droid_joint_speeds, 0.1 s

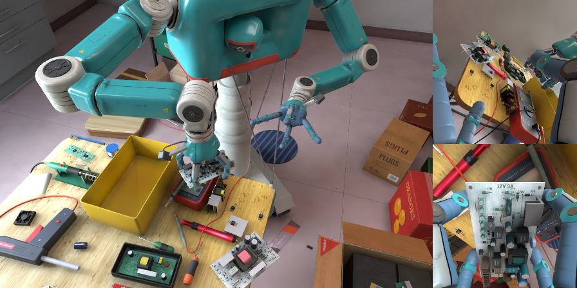R joints 57 70 -53 116 83 -89 -83, 418 -306 131, 0 1 -100, -75 66 1, 88, tips 0 -51 123, 51 0 124, 0 50 124, -52 0 124. L joints 33 29 -71 115 -47 -33 -98, 398 -56 132, 64 -76 0, 0 -1 100, 74, tips 0 44 123, 90 0 113, 0 -43 123, -96 0 109. Torso joints 359. Camera 884 -478 725, -64 29 -71, 43 90 -3

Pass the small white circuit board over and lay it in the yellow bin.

[-0.29, 0.57, 0.13, 0.28, 0.17, 0.24, -0.92, 0.42, 0.000, 0.000, 0.000, 0.000, 0.000, 0.000, 0.000, 0.000, 0.000, 0.000, 0.000, 0.000, 0.00, 0.00, 0.00, 0.00, 0.00, 0.00, 0.00, 0.41, 0.000, 0.000, 0.000, 0.000, 0.000, 0.000, 0.000, 0.000, 0.000, 0.000, 0.000, 0.000, 0.000]
